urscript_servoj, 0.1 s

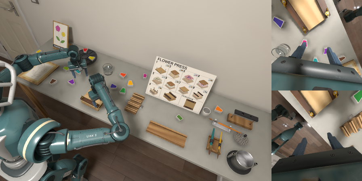R joints 77 56 -67 114 89 -104 -5, 412 -241 172, 0 0 -100, 88 -47 0, 70. L joints 87 6 -77 63 82 -100 -83, 543 9 170, 1 1 -100, -66 75 0, 70. Torso joints 413. Base. Camera -47 -657 1046, 58 24 -78, 43 -90 4
servoj([1.3493, 0.9721, -1.1607, 1.9953, 1.5495, -1.8237, -0.0898]) # right
rq_move(92) # right
servoj([1.5265, 0.1052, -1.3488, 1.1021, 1.4230, -1.7447, -1.4477]) # left
rq_move(92) # left
set_torso([0.413])
set_base([0.000, 0.000, 0.0000])

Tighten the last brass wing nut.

servoj([1.3701, 1.0063, -1.1408, 2.0019, 1.5846, -1.8521, -0.1107]) # right
servoj([1.5574, 0.1447, -1.3598, 1.1445, 1.4677, -1.7625, -1.4375]) # left
set_torso([0.410])
set_base([0.000, 0.000, 0.0003])
